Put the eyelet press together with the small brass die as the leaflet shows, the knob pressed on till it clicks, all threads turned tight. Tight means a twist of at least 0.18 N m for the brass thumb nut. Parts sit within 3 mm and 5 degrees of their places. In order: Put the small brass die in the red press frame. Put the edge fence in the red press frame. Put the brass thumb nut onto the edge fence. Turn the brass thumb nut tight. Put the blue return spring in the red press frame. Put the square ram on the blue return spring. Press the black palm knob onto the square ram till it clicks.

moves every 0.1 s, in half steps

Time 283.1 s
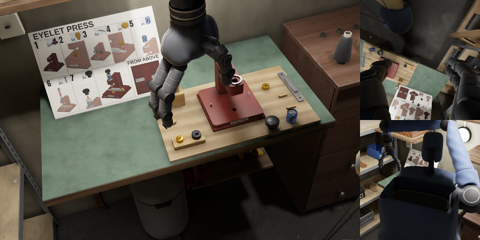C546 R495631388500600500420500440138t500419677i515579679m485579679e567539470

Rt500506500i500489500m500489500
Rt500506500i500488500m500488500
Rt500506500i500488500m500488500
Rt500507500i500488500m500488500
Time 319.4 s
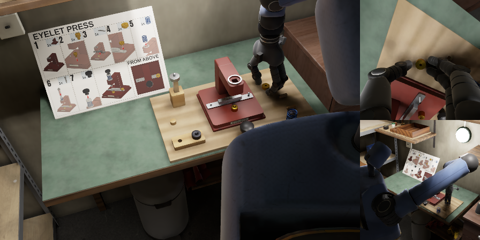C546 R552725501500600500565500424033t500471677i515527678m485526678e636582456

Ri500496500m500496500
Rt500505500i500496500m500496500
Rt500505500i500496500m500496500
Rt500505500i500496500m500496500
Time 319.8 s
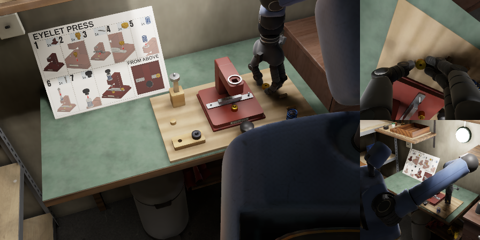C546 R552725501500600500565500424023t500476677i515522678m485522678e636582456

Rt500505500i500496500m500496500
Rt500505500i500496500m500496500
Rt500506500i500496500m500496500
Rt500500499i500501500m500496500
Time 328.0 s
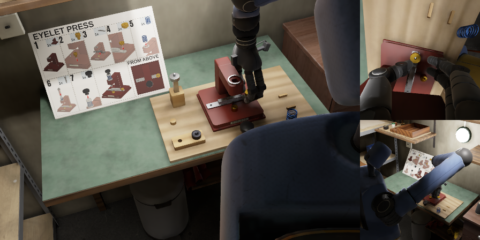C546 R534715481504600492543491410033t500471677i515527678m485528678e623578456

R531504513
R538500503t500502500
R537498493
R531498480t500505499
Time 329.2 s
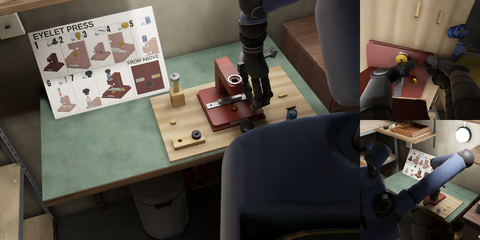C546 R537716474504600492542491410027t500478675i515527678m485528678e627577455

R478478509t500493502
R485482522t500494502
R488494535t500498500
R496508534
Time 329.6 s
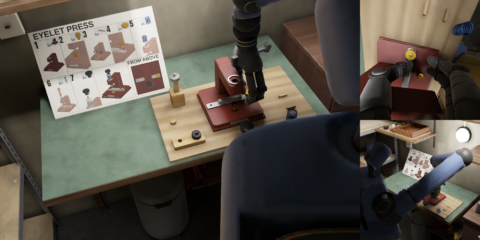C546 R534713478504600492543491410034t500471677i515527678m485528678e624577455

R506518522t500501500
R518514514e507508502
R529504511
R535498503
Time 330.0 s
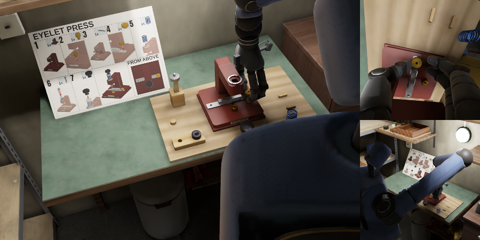C546 R537716483504600492543491410036t500469677i515527678m485528678e625578456

R537498493t500503499
R532500482t500505499
R523498471t500506498
R506498462t500507498
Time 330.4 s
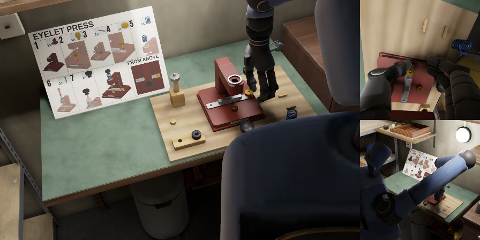C546 R544716481503600492542492410037t500468677i515527678m485528678e632577454

R492496459t500507498
R475496463t500506499
R463498471
R457500485e466502507
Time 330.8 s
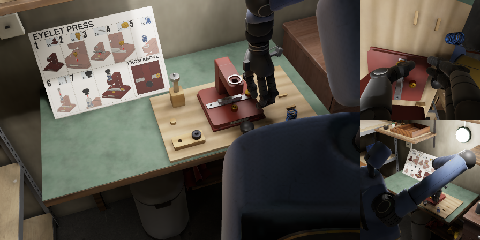C546 R541716474504600492542492410027t500477675i515527678m485528678e631577455

R458498498t500497501
R469486504t500495501
R480478508t500494502
R486480521t500495501
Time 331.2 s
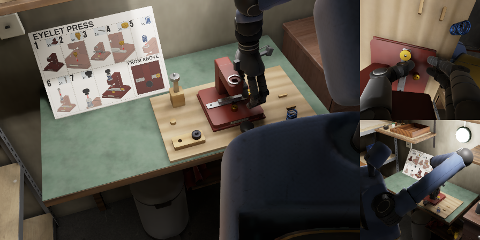C546 R535715474504600492543491410030t500475676i515527678m485528678e625576455

R488492535
R494510532t500499500
R503520521
R518514516
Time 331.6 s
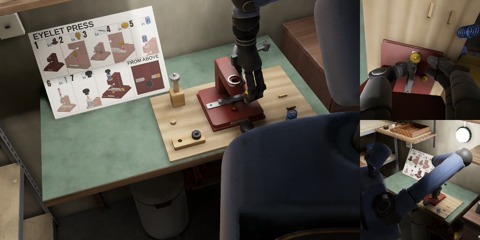C546 R534715481504600492543491410033t500471676i515527678m485528678e623578456

R531504513
R538500503
R537498493e530496494
R534498480t500504499e526494493
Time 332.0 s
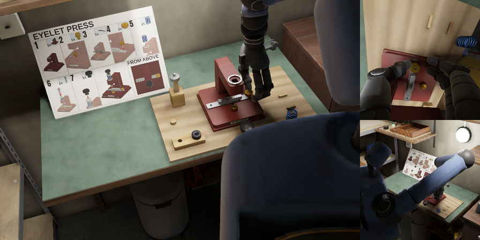C546 R540716483503600492543491410037t500468677i515527678m485528678e629578455

R521498470t500506499
R506498462
R491498460t500507499
R475498463
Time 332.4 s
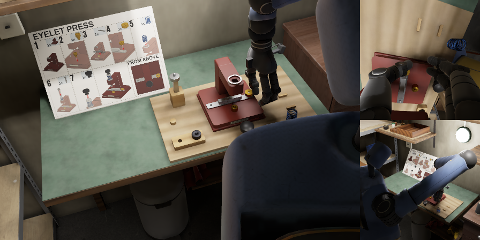C546 R545716477504600492542492410032t500473676i515527678m485528678e633577454

R463498471t500503499
R457498485t500499500
R458498498t500496501
R469488504t500494501
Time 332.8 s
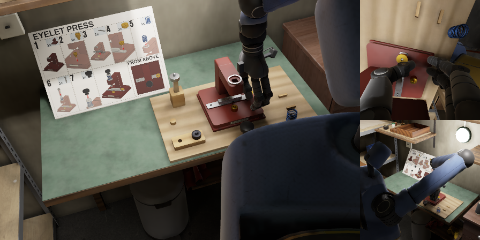C546 R537716474504600492543491410027t500477675i515527678m485528678e627577455

R480478508t500494501
R486480521t500494502
R487490533t500497501e480498502
R489498526t500499500
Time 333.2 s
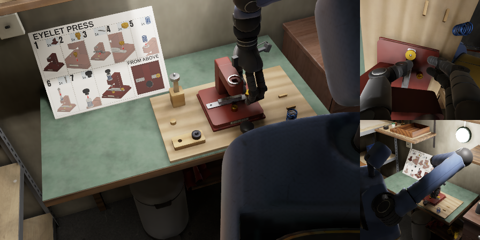C546 R534713477504600492543491410033t500471677i515527678m485528678e624576455

hold
Rt500501500
R500496497
hold
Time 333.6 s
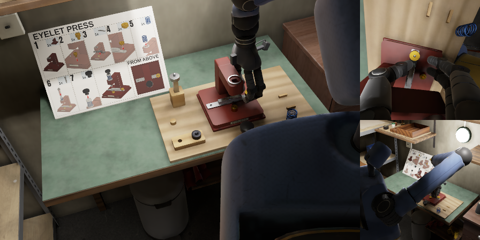C546 R533713480504600492543491410033t500471677i515527678m485528678e623576455

hold
hold
R501510504
R509520510
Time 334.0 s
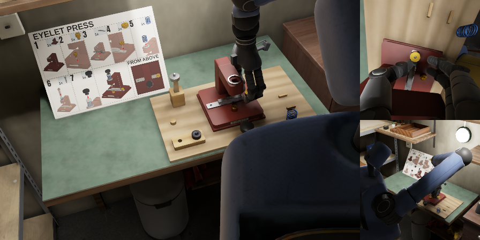C546 R534715481504600492543491410033t500472677i515527678m485528678e623576455

R519516515
R529506514
R538502506
R540500493
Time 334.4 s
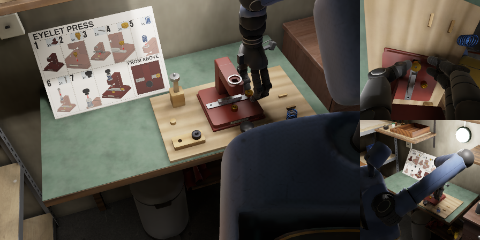C546 R540716484503600492543492410036t500468677i515527678m485528678e627578456

R534498480
R524498470t500505499
R507498464
R492498461t500506498e499496499
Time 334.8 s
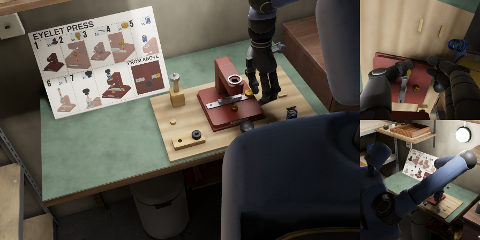C546 R545716478504600493542492410034t500471677i515527678m485528678e633577454

R475498463
R463498471t500502499
R457498485t500498501
R459496499
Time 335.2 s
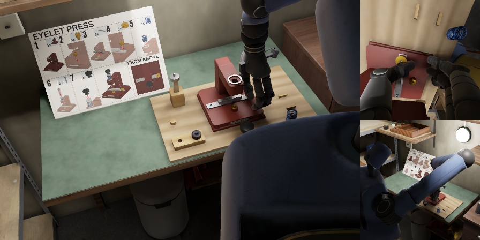C546 R538716474504600492542491410027t500477675i515527678m485528678e629576455

R469488504t500495502
R480478508t500494502
R485480522t500494502
R487492536t500498500
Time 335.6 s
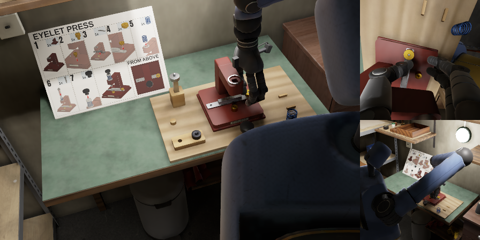C546 R534713477504600492543491410033t500471677i515527678m485528678e625576455

R496510534
R506520522
R518514514
R529504511e517500498
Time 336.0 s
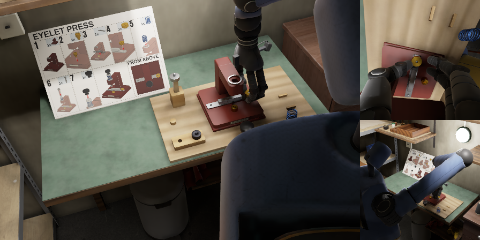C546 R536716483504600492543491410035t500470677i515527678m485528678e624578456

R537500505
R538498495t500503500
R531498480t500504500
R521498470t500506499
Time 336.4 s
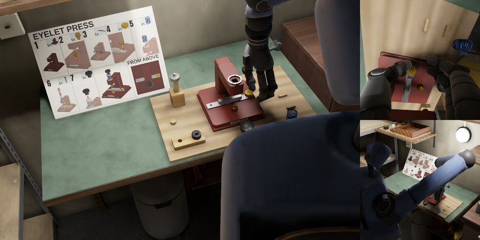C546 R543716482503600492542492410037t500468677i515527678m485528678e630577455

R507498464
R492498461t500506499
R475496463t500505499
R463498471
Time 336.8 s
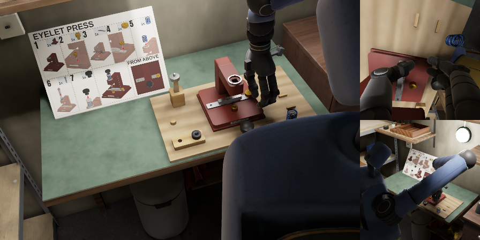C546 R542716475504600492542492410028t500477676i515527678m485528678e632576454

R457500485t500498500
R458498498t500496501
R469486504t500495501e473494500
R480478508t500493502
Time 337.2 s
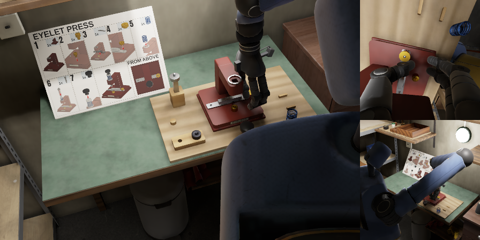C546 R535715475504600492543491410030t500475676i515527678m485528678e626576455

R485480522t500493502
R486490535t500497501
R490498528t500499500
Rt500501499
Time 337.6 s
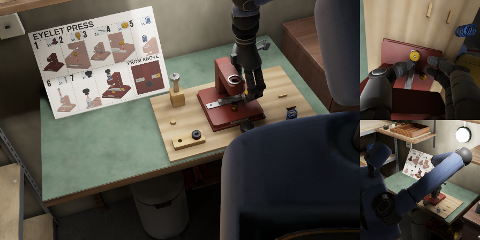C546 R533713480504600492543491410034t500471677i515527678m485528678e623576455

hold
Rt500501500
hold
hold
hold
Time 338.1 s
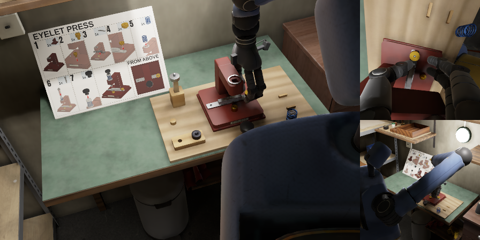C546 R533713480504600492543491410033t500472677i515527678m485528678e623576455

R501510504
R507518510
R518514514
R528504513
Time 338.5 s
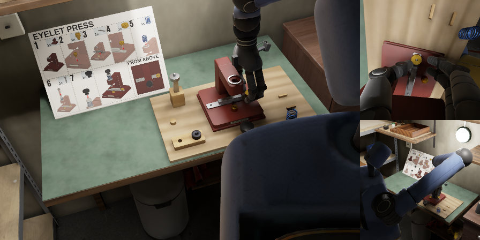C546 R535716482504600492543491410034t500471677i515527678m485528678e624578456

R537500505
R540500493
R534500480
R524498470t500505499
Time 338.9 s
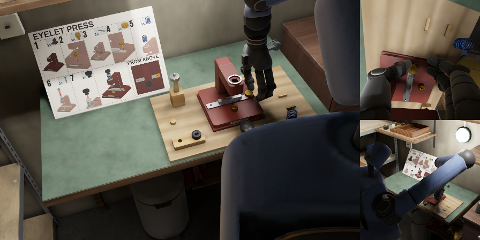C546 R543716482503600492543492410037t500467678i515527678m485528678e631577455

R507498464t500506498e510496496
R491498460t500507498e496496498
R476498465
R460498468
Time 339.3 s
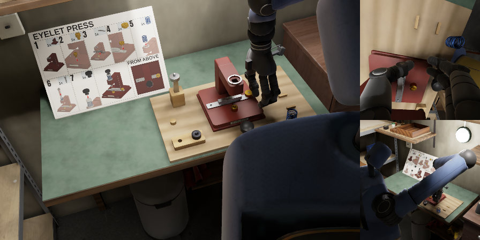C546 R543716475504600492542492409029t500476675i515527678m485528678e631576454

R457498485
R459496499t500497501
R471486504t500496501
R483478508t500495502
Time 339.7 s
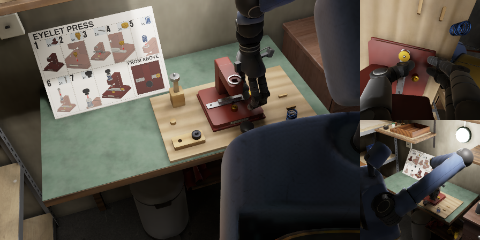C546 R535715474504600492543491410030t500474676i515527678m485528678e626576455

R486482521t500497501
R486492535500498500500
R491498532501494501500
R498498518504488502500
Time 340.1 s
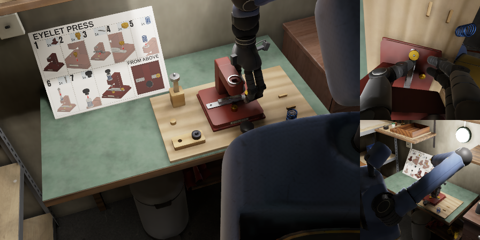C546 R533713480503600492544491411033t500472677i515527678m485528678e623576455

R506496513508476503500e506486492
R508496515510466505500e510482491
R509504516508468506500e514494495
R506516513507474505500
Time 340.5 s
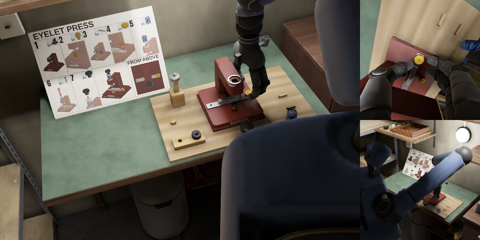C546 R535713484501600498561498421033t500472677i515527678m485528678e625573454

R502522509
R499520501503494500500
hold
R497502497
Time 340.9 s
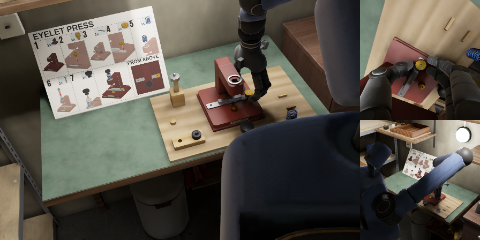C546 R536717485500600500566500425033t500471677i515527678m485528678e626575454

R497498497500500500500
hold
hold
Rt500505500i500496501m500494500
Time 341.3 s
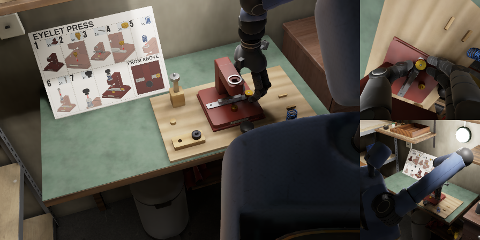C546 R536718485500600500566500425033t500472677i515527678m485527679e626575454

Ri500496500
Rt500505500i500495500m500494500
Rt500505500i500494500m500494500
Rt500505500m500494500
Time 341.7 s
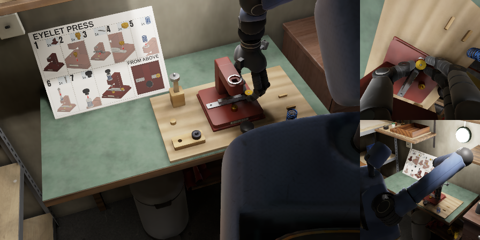C546 R536718485500600500566500425021t500478677i515522678m485521679e626575454

Rt500505500i500495500m500494500
Rt500500499i500494500m500494500
Rt500502499i500498499m500498499
Rt500512495i500492496m500491496
Rt500523491i500485494m500485493
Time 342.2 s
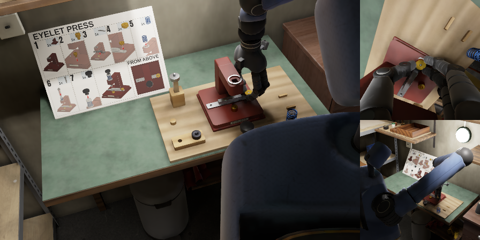C546 R536718485500600500566500425014t500480676i515518678m485515678e626575454

Rt500529486i500479491m500479490
hold
Rt500527487
Rm500480491
hold
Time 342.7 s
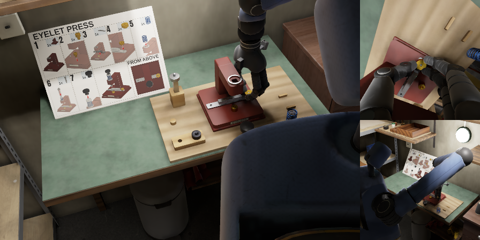C546 R535718485500600500567500425012t500482676i515517678m485515678e625575454

hold
R500496497500516500500
R500496497500530500500
R500498497500536500500
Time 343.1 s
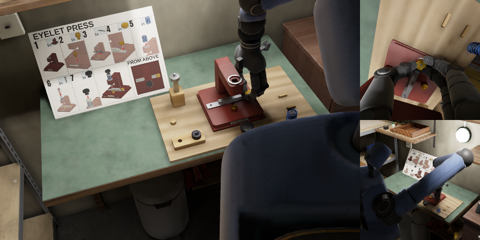C546 R536718485500600500559500419012t500481676i515517678m485515678e626576455

R500496497500534500500
R500496497500522500500
hold
hold
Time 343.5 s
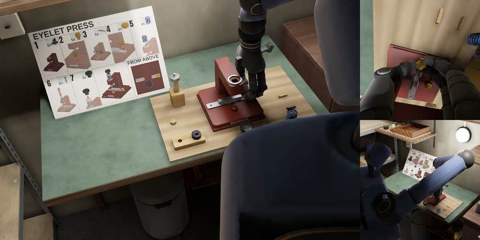C546 R536718485500600500545500411012t500481676i515517677m485515678e628578456

hold
hold
R497496497501516499500
R500496497501530499500e501508504
R500496497500536500500
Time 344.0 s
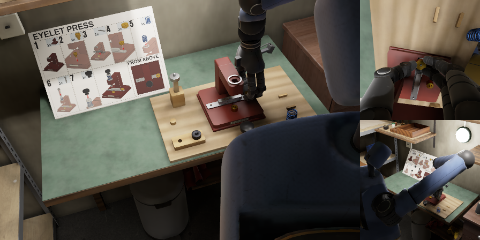C546 R536718485500600500536500407012t500481676i515517677m485515678e628579456

R500498497500534500500
R500496497500522500500
hold
hold
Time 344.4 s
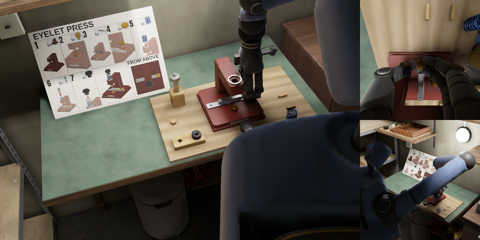C546 R536718485500600500520500402012t500481676i515517677m485515678e629581457

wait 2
Rt500514494i500490496m500490496
Rt500501500i500499500m500499500
Rt500499500i500501500m500501500
R497498497500496500500t500498500i500503500m500503500
R497498497500472500500t500497499i500504499m500504499
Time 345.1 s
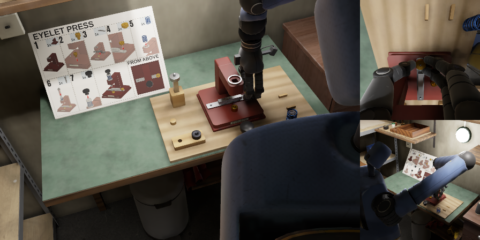C546 R536718485500600500521500402017t500478677i515519678m485517678e629581457

R497498497500444500500i500504500m500504500e485480492
R496498498500430500500i500502500
R496496498500434500500m500501500
R497496500500458500500m500503500
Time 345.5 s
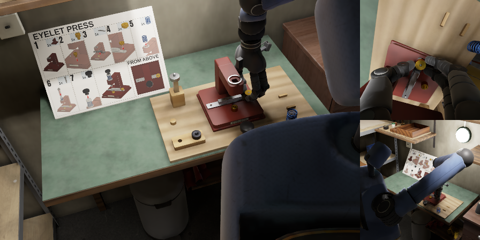C546 R536718485500600500556500417022t500476676i515522677m485520678e626576455

R499498499i500501500
hold
R499498499
hold
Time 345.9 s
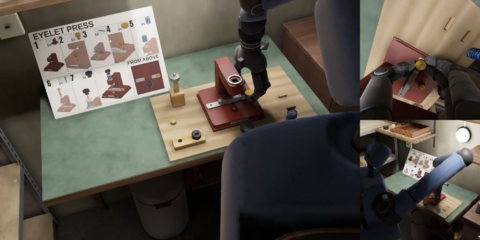C546 R536718485500600500566500425024t500476676i515522678m485523678e626576455

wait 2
Rt500503500i500496500m500496500
hold
Rt500503501m500496501
Rt500499500i500501500m500496500
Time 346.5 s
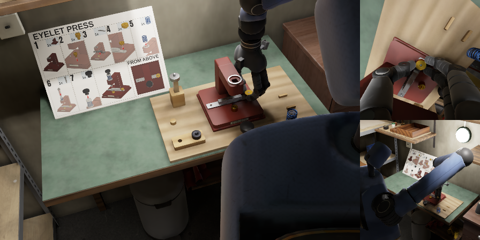C546 R536718485500600500566500425019t500478677i515520678m485519679e626576455

Rt500498500m500495500
Rt500505498i500496499m500496498
Rt500516494i500488496m500489495
Rt500517494i500487496m500488495
R499498499501506499500t500513495i500490497m500490496
